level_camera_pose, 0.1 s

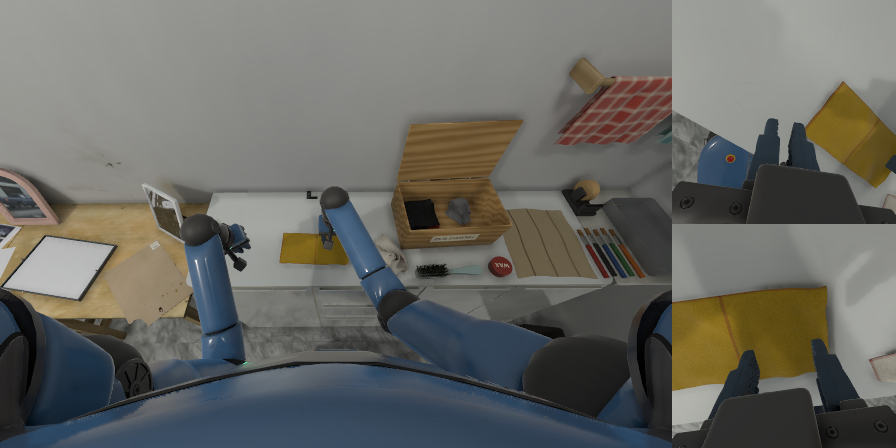R -6 768 415, -1 100 0, 100 1 0, 54. L -283 698 356, 7 95 31, 87 -21 45, 13. Base. Head 0 58. Camera 832, 0 85 53, 100 0 0
R498692354499600500600501500054 L429674339507595531587479545013 B500500500 E500500

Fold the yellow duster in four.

R493692354500600500600500500088
